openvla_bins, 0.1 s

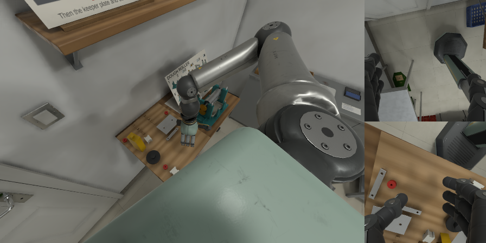R 37 80 677, 4 58 81, -20 80 -57, 53, tips 0 -36 145, 23 34 147, 0 34 147, -23 34 147. L -521 230 74, 1 55 84, 81 -50 31, 126, tips 0 76 145, 23 -74 147, 0 -74 147, -23 -74 147. Base. Head -36 56. Camera 766, 0 -55 -83

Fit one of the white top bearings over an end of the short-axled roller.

120 145 126 126 113 106 109 128 128 128 128 128 128 128 128 128 128 128 128 128 128 128 128 128 128 255 128 128 128 128 128 128 128 128 128 128 128 128 128 128 128 128 128
